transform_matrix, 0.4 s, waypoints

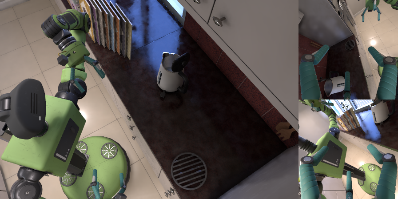R 333 -95 342, -38 88 -27, 92 36 -14, 102. L 235 184 480, 73 -48 -48, -60 -79 -13, 102. Camera 507 -149 1156, -10 42 -90, 97 25 0
right matrix: 0.025 0.924 -0.381 0.333 0.306 0.356 0.883 -0.095 0.952 -0.138 -0.274 0.342; gripper: 0.102
left matrix: 0.318 -0.602 0.732 0.235 -0.385 -0.788 -0.481 0.184 0.866 -0.129 -0.483 0.480; gripper: 0.102

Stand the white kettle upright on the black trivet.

right matrix: 0.025 0.924 -0.381 0.333 0.306 0.356 0.883 -0.095 0.952 -0.139 -0.274 0.332
left matrix: 0.502 -0.359 0.787 0.333 -0.193 -0.933 -0.303 0.284 0.843 0.000 -0.538 0.429
